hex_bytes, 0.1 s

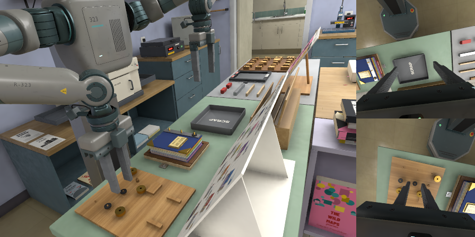R -193 382 463, 0 100 0, 47 0 88, 38. L 83 240 920, 0 100 1, 55 -1 84, 121. Camera 431, -5 42 90, 99 11 0

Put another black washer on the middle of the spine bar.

8037F981F800800800B448008008008008008000DF
